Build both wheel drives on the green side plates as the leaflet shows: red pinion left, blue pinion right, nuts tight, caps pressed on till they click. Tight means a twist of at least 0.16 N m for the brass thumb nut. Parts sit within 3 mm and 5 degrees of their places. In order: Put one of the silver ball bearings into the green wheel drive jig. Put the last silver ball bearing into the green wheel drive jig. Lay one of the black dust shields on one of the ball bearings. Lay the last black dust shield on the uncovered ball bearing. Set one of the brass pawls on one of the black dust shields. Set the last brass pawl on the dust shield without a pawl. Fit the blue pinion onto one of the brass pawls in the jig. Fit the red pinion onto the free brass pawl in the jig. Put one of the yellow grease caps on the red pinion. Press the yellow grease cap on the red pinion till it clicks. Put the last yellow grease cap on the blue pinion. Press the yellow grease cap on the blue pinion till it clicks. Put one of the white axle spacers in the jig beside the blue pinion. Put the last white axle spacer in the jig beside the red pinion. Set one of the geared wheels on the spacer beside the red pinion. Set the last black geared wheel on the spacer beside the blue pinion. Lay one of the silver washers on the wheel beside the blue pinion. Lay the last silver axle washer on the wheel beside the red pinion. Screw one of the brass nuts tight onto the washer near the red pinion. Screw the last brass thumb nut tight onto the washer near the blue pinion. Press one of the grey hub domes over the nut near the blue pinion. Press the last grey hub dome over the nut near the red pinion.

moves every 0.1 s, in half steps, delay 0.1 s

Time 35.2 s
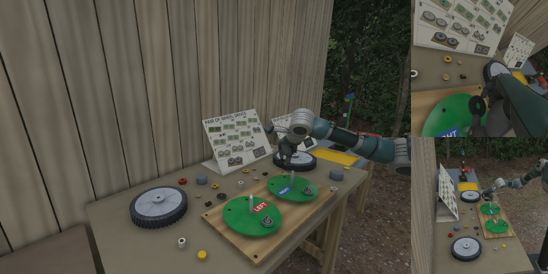C518 R577595438499600501504499600022t517521607i517571608m506545563r490542556l478542551e654572391

R570530417498482498500
R558550429498482498500
R546562446500482500500
R527560467500484500500
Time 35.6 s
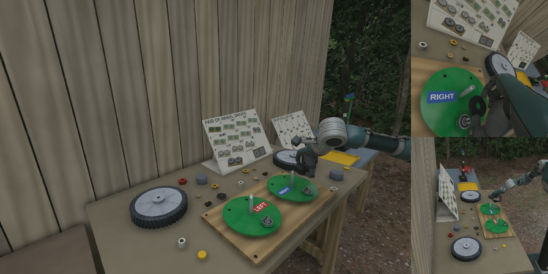C518 R588602425500600500494500600022t517521607i517571608m506545563r490542556l478542551e670568383

R512548484500486500500
R501526494e514486498
R500510498e508490503
hold
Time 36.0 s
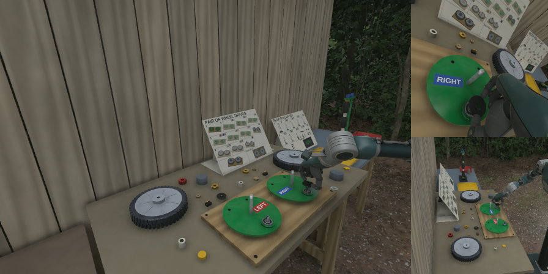C518 R591610422499600501486499599022t517521607i517571608m506545563r490542556l478542551e677564379

hold
hold
R500504498
R500512498
R500514498
